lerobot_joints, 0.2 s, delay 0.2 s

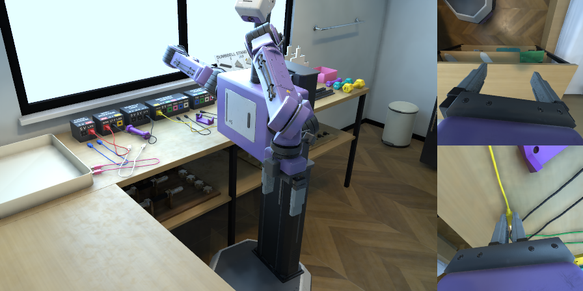R joints 129 64 -103 124 109 -73 14, -152 -497 23, 0 0 -100, -6 -100 0, 13. L joints 159 -15 -59 114 51 -82 -43, 329 486 278, 0 0 -100, 0 100 0, 94. Torso joints 682. Base. Camera 847 1066 801, -46 -77 -45, -86 51 0
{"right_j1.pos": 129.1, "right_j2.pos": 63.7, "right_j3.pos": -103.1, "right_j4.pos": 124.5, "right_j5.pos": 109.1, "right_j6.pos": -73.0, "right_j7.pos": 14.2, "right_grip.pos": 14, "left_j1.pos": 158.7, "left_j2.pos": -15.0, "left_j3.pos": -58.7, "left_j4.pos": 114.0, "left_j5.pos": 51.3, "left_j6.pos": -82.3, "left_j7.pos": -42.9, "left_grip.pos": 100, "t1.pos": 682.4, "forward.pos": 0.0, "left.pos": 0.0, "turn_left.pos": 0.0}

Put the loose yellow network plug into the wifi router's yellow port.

{"right_j1.pos": 127.2, "right_j2.pos": 63.5, "right_j3.pos": -103.6, "right_j4.pos": 122.2, "right_j5.pos": 101.6, "right_j6.pos": -75.5, "right_j7.pos": 18.7, "right_grip.pos": 0, "left_j1.pos": 158.7, "left_j2.pos": -15.0, "left_j3.pos": -58.7, "left_j4.pos": 114.0, "left_j5.pos": 51.3, "left_j6.pos": -82.3, "left_j7.pos": -42.9, "left_grip.pos": 100, "t1.pos": 682.3, "forward.pos": -0.1, "left.pos": 0.0, "turn_left.pos": 0.0}
